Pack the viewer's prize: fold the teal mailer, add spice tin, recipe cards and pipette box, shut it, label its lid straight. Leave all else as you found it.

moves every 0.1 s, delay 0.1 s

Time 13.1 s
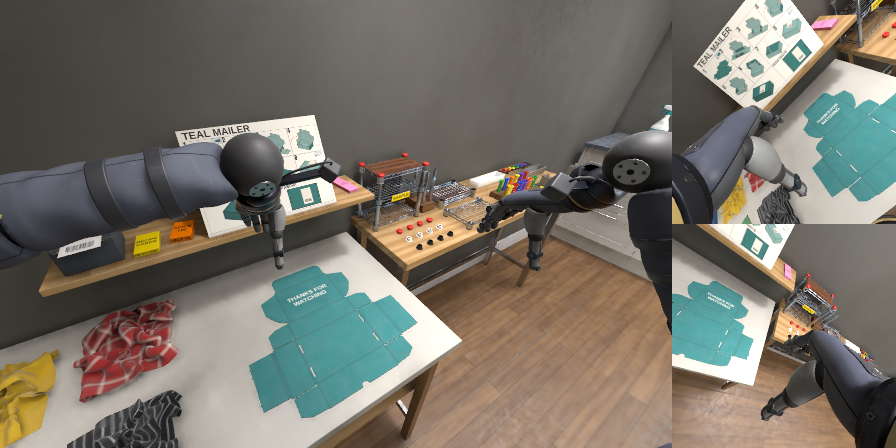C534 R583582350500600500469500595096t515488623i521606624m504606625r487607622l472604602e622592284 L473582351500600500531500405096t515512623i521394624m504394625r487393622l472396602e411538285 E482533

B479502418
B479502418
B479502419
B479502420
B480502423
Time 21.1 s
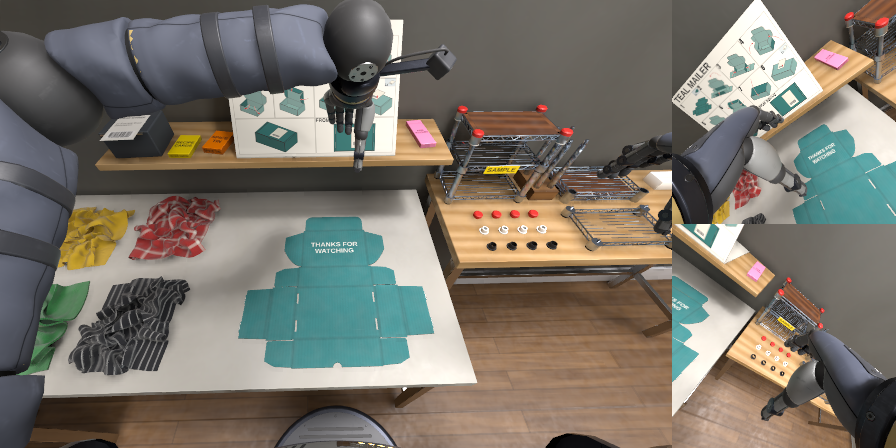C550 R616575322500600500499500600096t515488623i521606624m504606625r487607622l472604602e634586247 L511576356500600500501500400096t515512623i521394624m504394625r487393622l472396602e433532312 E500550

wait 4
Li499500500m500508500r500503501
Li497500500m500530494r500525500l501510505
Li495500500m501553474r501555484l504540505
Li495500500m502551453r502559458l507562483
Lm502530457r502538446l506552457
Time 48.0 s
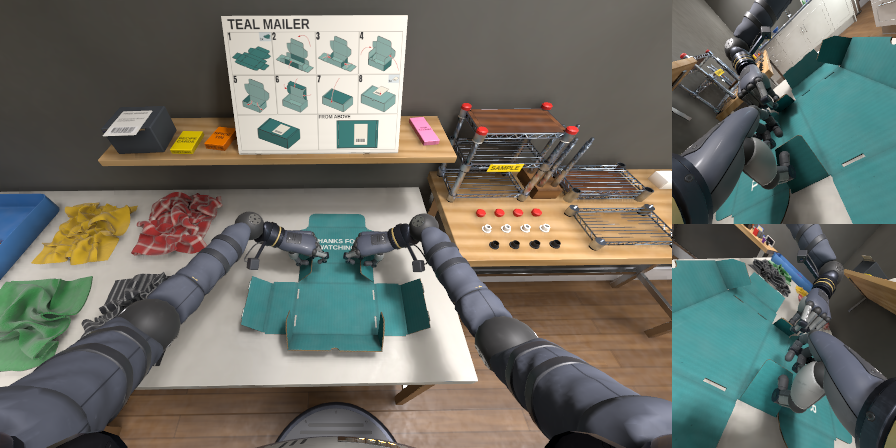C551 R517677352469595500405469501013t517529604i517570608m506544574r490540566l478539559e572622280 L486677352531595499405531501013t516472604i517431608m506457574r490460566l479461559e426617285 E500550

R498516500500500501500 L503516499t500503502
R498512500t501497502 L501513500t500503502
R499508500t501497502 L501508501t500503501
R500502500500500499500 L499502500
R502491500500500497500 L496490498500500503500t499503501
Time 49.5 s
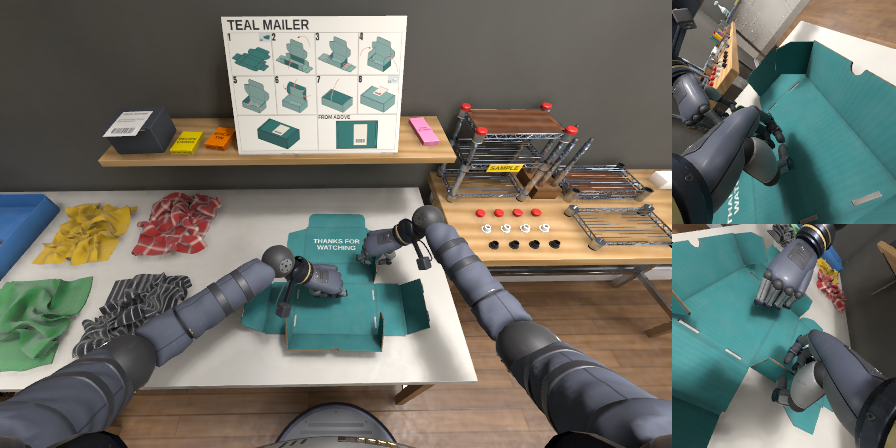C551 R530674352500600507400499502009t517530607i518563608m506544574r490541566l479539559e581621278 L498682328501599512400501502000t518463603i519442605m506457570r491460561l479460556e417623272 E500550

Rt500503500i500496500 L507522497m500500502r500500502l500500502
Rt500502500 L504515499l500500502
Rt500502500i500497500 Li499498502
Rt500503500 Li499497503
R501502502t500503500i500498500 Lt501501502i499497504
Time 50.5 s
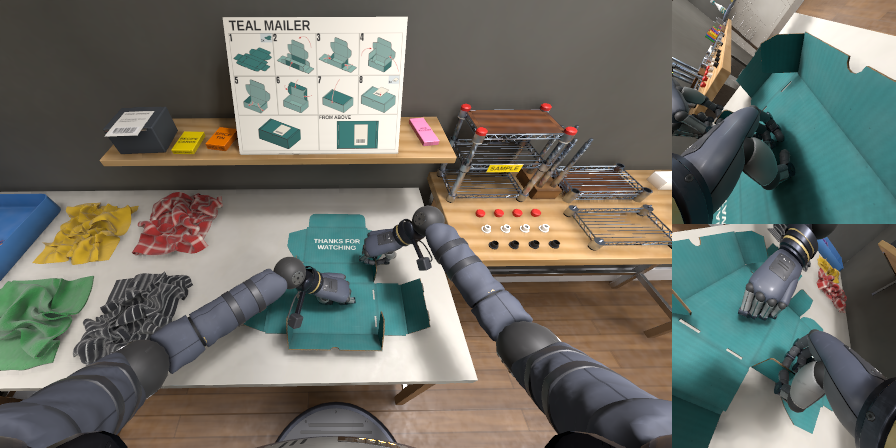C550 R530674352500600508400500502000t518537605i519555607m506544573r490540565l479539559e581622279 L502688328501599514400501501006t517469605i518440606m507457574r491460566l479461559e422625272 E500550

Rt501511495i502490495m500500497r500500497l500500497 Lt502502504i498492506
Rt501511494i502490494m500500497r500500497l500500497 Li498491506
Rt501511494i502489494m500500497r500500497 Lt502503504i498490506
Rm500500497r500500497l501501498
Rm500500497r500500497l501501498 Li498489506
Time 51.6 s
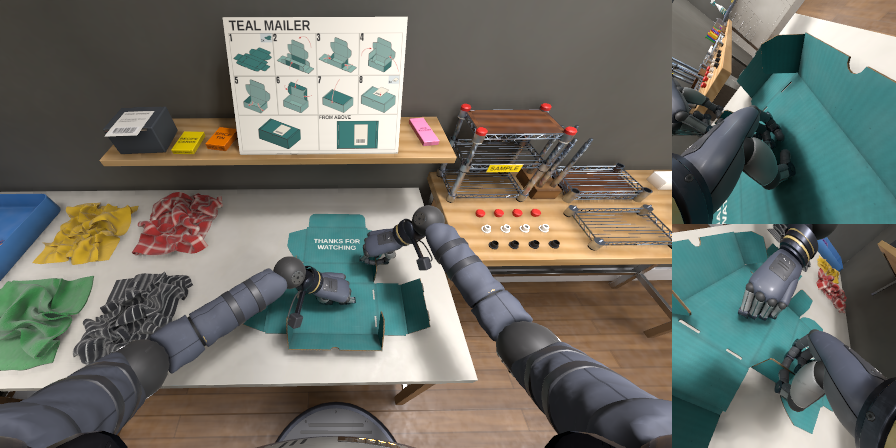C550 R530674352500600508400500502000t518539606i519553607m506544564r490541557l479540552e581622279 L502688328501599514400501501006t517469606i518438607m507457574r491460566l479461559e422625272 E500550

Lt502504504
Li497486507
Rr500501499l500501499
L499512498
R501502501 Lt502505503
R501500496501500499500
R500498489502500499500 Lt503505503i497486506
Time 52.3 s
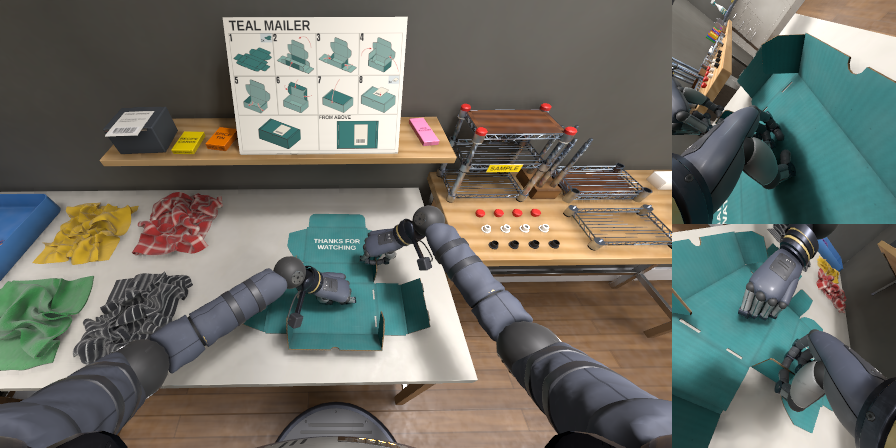C550 R530674352500600508400500502000t518539606i519553607m506545563r490543556l478542551e581621279 L502688328501599514400501501007t517469606i518437607m507457574r491460566l479461559e422625272 E500550

R500498483502500498500
R500499479502500497500
R500501476501500495500
R499504475501500494500 Lt501502502i499494504
R499508475501501493500 Lt500498499i500502500m500500499r499499499l500500499
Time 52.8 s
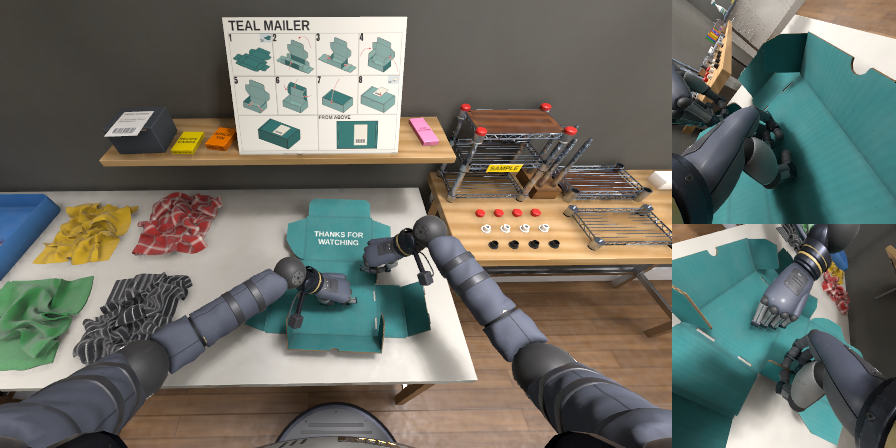C550 R530672343506599513400505502000t517539605i519553607m506545563r490543556l478542551e586624271 L503688327502599514400501502009t518470606i518435607m507457574r491460566l479461559e421625272 E500550

R500512476500501492500 Lt500496498i501505499m500500497r500500497l500500497
R501516478500501493500 Li501505499l501500497
R501518481500500495500 Lt500495499i501505499m500500497r500500497
R501519483500500496500 Lt500497500m500500497r500500497l501499498
R501519486500500497500 Lm500500497r500500497l500500498
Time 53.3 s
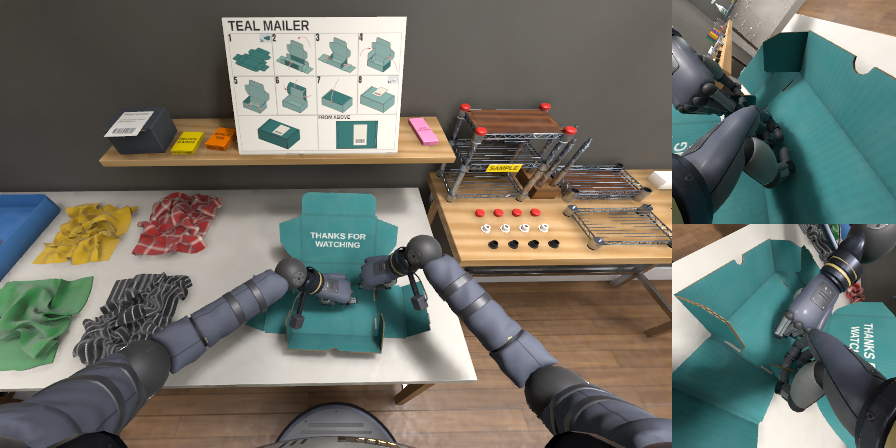C550 R530676332515598515401515504000t518538605i520553606m506545562r490543556l478542551e589627263 L503688328502599514400501501003t518466604i518438605m507457570r490460563l479461556e422625272 E500550

R501519489500500498500 Lt500500501i500502501m500500497r500500497l500500498
R502518492500500499500 Li500502502m500500497r500500497l500500498
R502518496 Lt500502501i500501502m500500497r500499498l500499498
R503517500 L495507499i500500502m500499498l500499499
R503514502 L494497498t500503502m500499501r499498500l500499501
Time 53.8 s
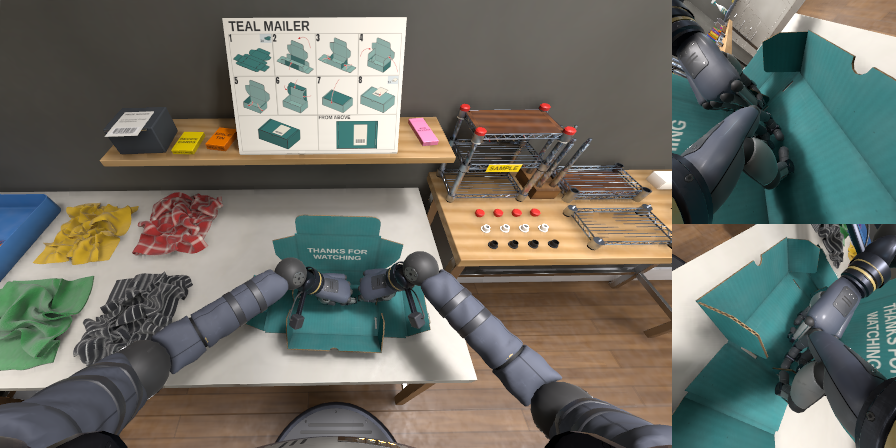C550 R529681328517597518401517504000t517537606i520551606m507545559r490543555l478542551e590628258 L503688328502599514400501501002t517465604i518439605m507457566r491460559l479460553e422625272 E500550

L491484498499500501500m500500503r499499502l500500502
L483468497496497498500t500503502i499498502m500500506r500501505l500501504
L474460493493493496500m500500506r500501504
L467459489491492496500m500500506
L465462486491491495500t500501500m500500502r500500502l500500502
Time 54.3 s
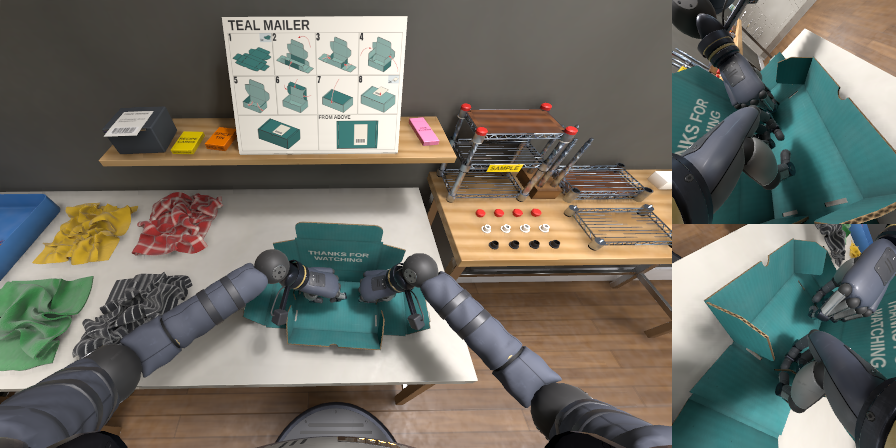C550 R530683328518597518402517504000t516536607i520551606m507545559r490543555l478542550e590628257 L494675324504600508400504495007t517469607i518437608m507456572r490460563l478461557e412622269 E500550

L462472481493488495500m500500502r500500502
L460484474496486496500r500500502
L465497474497487497500r500500502l501500501
L473505480498490498500
L486506490499494499500
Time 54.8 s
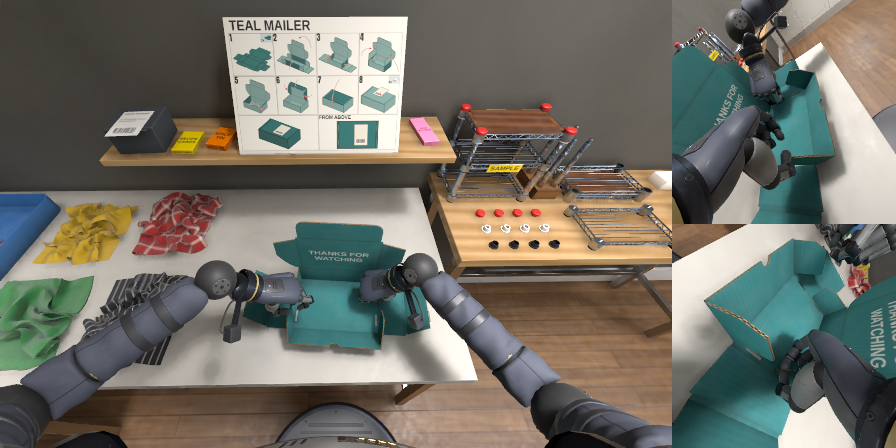C550 R530683328518597518402517504000t516536607i520551606m507545559r490543555l478542550e590628257 L475665312510599501404510473008t517470607i518436608m507456574r490460566l479461559e392614254 E500550

Ll500500501
hold
hold
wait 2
L500501502
hold
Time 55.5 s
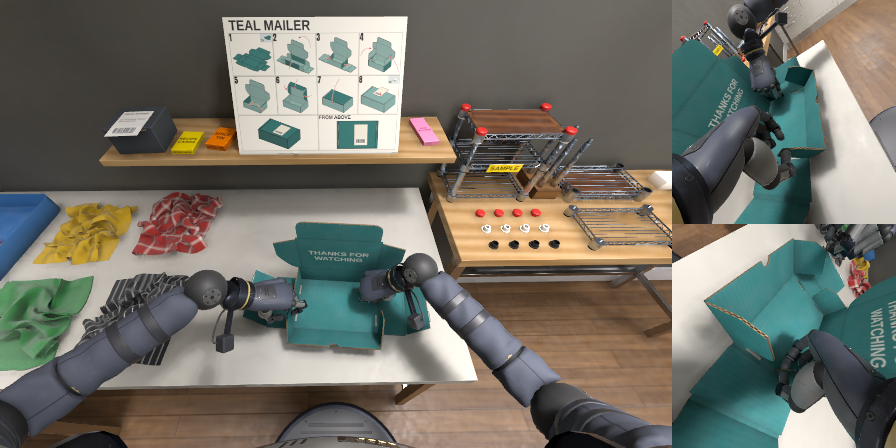C550 R530683328518597518402517504000t516536607i520551606m507545559r490543555l478542550e590628257 L473666310511599501405511469008t517470607i518436608m507456574r490460566l479461560e388613249 E500550

L501501502
hold
hold
L500502501t500499500i500501500
L500508504500501500500
L501513506500503500500
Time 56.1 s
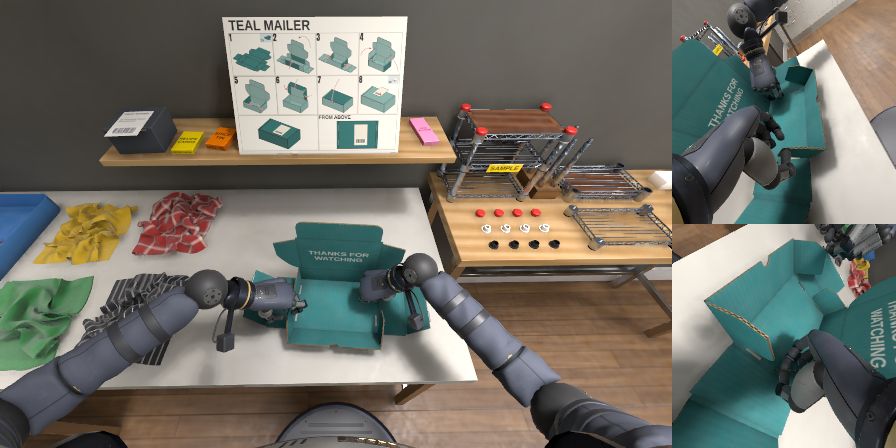C550 R530683328518597518402517504000t516536607i520551606m507545559r490543555l478542550e590628257 L473666310511599501405511470008t517469606i518437608m507456574r490460566l479461560e389613249 E500550

L501514506500503500500t500497499i500503499m500500499r500500499l500500499
L501512505500503499500t500498500i500502500m499500500r499500500l501500500
L501507504t500498499i500503499m500500499r500500499l500500499
Lt500500501i500501500m500500501r500500501l501500500
L500501501i500499500
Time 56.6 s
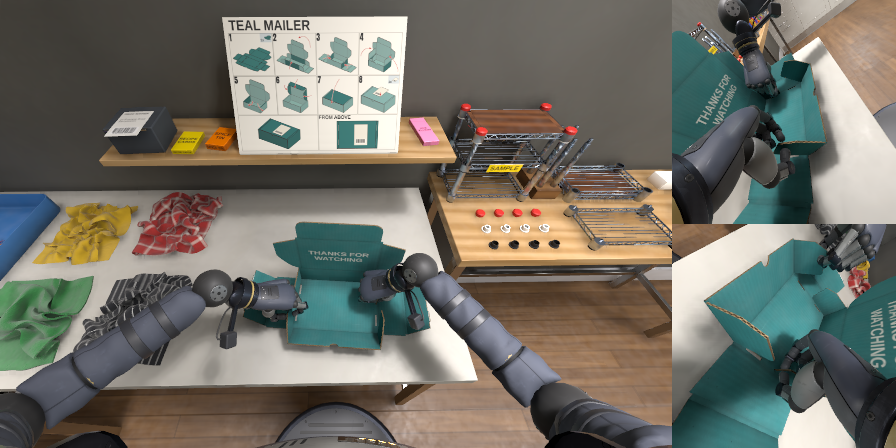C550 R530683328517597518402517504000t516536607i520551606m507545559r490543555l478542550e590628257 L473672312512599501404512474003t518466606i518440608m506456574r490460566l479461559e391615251 E500550

Lt500499500i500501500l500500501
Lt500499499i500503499m500500499r500500499l500501500
Lt500497500i500503500m499500500r500500499
Lt500497499i500503499m500500499l500500499
Lt500498500i500501500m500500501l500499500
Lt500499499i500503499m500500499
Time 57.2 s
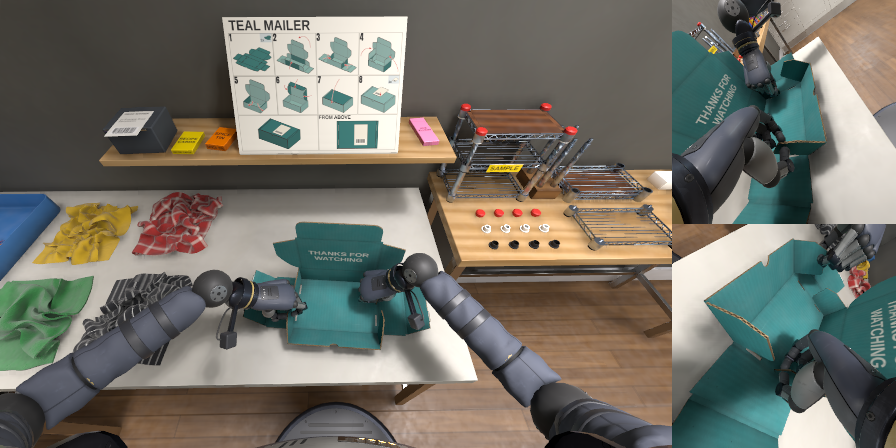C550 R530683328518597518402517504000t516536607i520551606m507545559r490543555l478542550e590628257 L473672312512599501404512474000t518464606i518442607m506457574r490460566l479461559e391615251 E500550

Lt500500501i500502501m500500501l500500501
Lt500500499i500502499m500499500l501500500
Lt501495497i501505497m500500498r500499498l501500498
Lt500500499i500501500m499500500r500500501l501500500
Lt500498499i500503499m500500499r500500499l500500499
Lt501494497i501506497m500500497r500500497l500500498
Lt501489495i502510494r500500497
Lm500500497r500500497l501500497
Lt501489494i502511494m500500497r500500497
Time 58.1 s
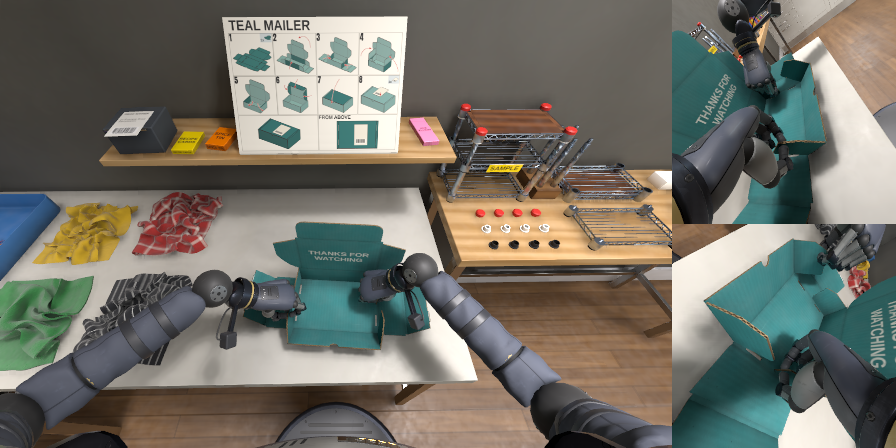C550 R530683328517597518402517504000t516536607i520551606m507545559r490543555l478542550e590628257 L473672312512599501404512474000t518462605i519446607m506456570r490460563l479461557e391615251 E500550

Lt501489494m500500497l501499498
Lt502488494m500500497r500500497l500500498
Li502512493m500500497l500500498
Lm500500497r500499497l500500498
Rt504515492i502491495r500500501 L501501502
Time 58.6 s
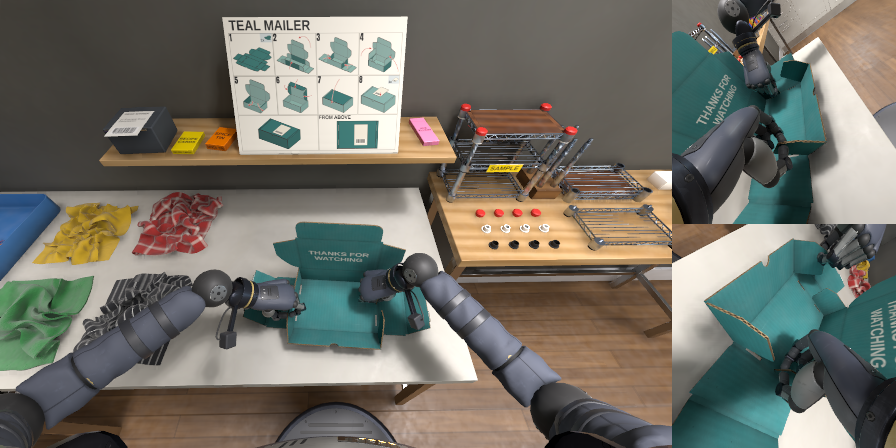C550 R530683328518597518402517504000t516536607i520551606m507545559r490543555l478542550e590628257 L473672312512599501404512474000t517461605i519446607m506456566r490460559l479460554e391614251 E500550

L503504504499499501500m500499498l500499498
L506507508498499502500
L506510513496499504500m500499499r499499499l500499499
L504512518494498505500
L502514519492497506500
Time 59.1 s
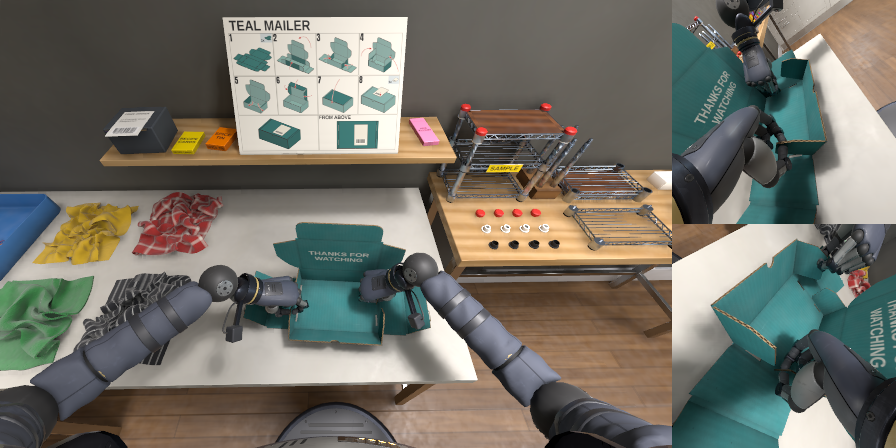C550 R530683328517597518402517504000t516536607i519551607m507545559r490543555l478542550e590628257 L474673315509600498404509473000t516461605i519446608m506455563r490459557l478459551e394616255 E500550

L502516518492497506500r500498499l500499500
L502516515494498505500
L502514511496499504500
L501513508497499503500
L501512506497499502500
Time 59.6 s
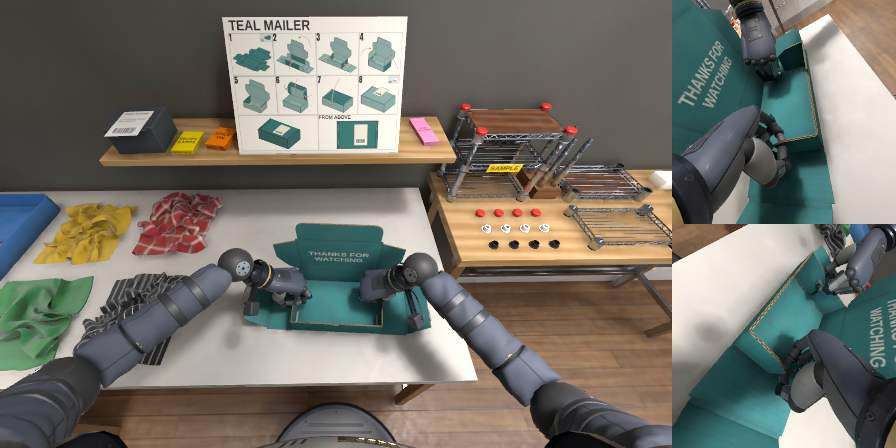C550 R530683328517597518402517504000t516536607i519551607m507545559r490543555l478542550e590628257 L475679323501599487405497470000t515461605i519446608m506455563r490457556l478458551e402618264 E500550

hold
L499512504
hold
hold
L498510503
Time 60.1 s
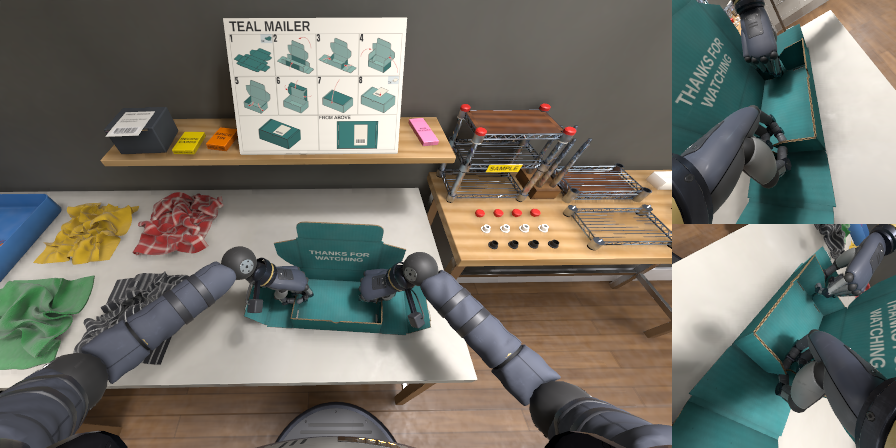C550 R530683329517597518402517504000t516536607i519551607m507545560r490543555l478542550e590628258 L475679325500599488405497469000t515461605i519446608m506455563r490457555l478458550e403619266 E500550

L498508503
hold
L499508503496499501500
R502508500
hold
Rt503511494i502493496m500500502
R502506500t501504498i501498499m500500501
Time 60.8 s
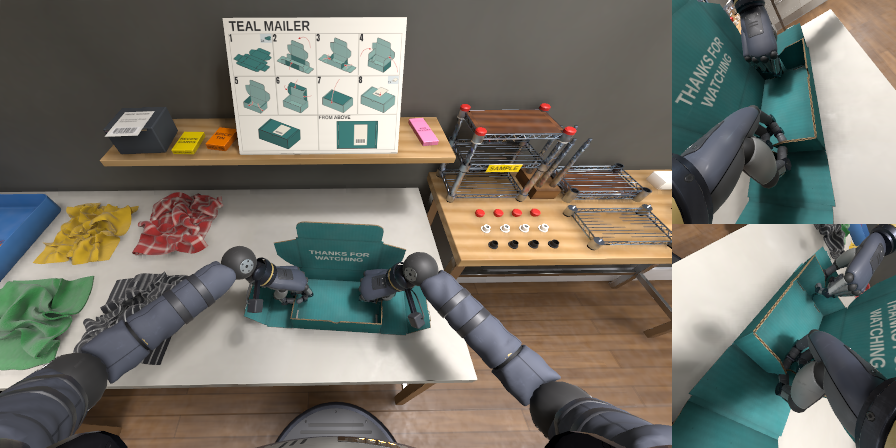C550 R530683328517597518401517504000t516536607i519551607m507546559r490543555l478542550e590628258 L475679324500599487405496469000t515461605i519446608m506455563r490457555l478458550e403619266 E500550

R502503500t500499500i500501500
R502501500t500498500i500502500
R501499500t500500499i500501500
R501498501t500499500i499501500
R500495502t500496500i499506500m500499501r500500501l500500501
R500488502t500491500i498512500m500498506r500499502l500498504
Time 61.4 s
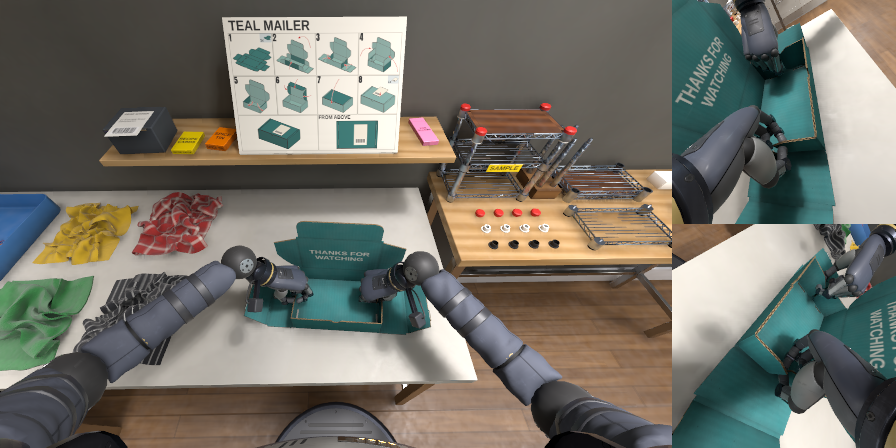C550 R530682327518597516402517504000t516535607i519553607m507545560r490543556l478542551e590628258 L475679324500599487405496469000t515461605i519446608m506455563r490457555l478458550e402619265 E500550

R500481502t501499499i499506500m500498508r500498506l500499503
R503472501500500501500t501497500i499508501m500500508r500499504l501499504
R508467499501500504500t501497500i499506501m500500506r500497504
R514473498502498510500i499506500m500500506r500498504l501498504
R518482496503497515500t500496500e522495479
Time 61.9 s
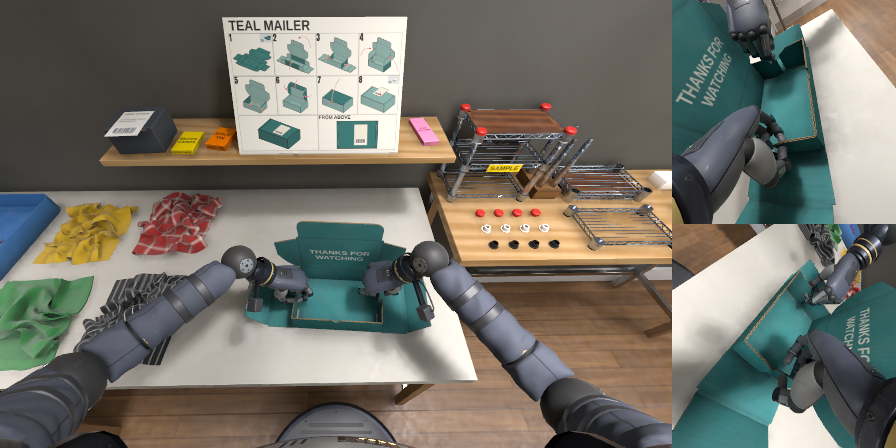C550 R532670327515597517401515504011t517529607i517565608m507544570r490541561l478540555e594626258 L475679324500599487405496469000t515461605i519446608m506455563r490457555l478458550e403619265 E500550

R521487495503497518500t500496500i500503500l501499503e522494473
R523489495504497519500t499496500i499504500r500501501l500500502e521493473
R524490495504496519500t499496500i499504500r500501501
R524491495504496518500t499497500i499504500r500501501
R524490496504497518500t500496500i500504500
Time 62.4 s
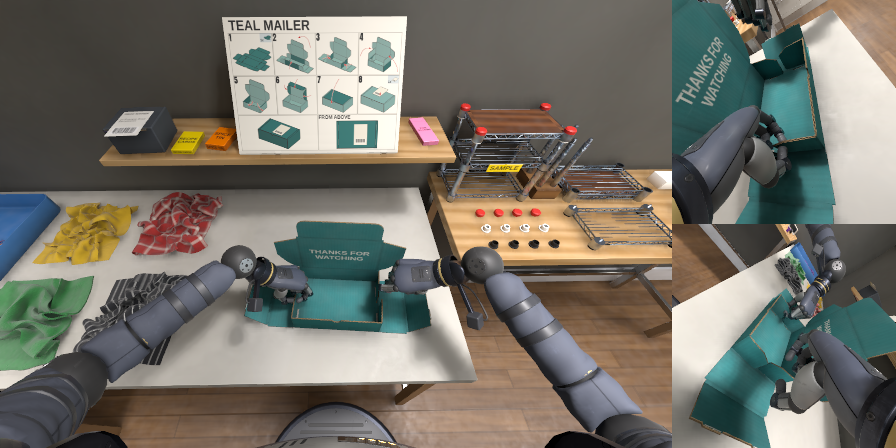C550 R541661324483596524401483498020t517522607i517571608m507543574r490540565l479539559e606622245 L475679325500599487405496469000t515461605i519446608m506455563r490457555l478458550e402619265 E500550

R524490495504497518500t500497500i500504500
R524491495504497518500t500496500i500504500
R522491496504497517500
R514495498502498511500
hold
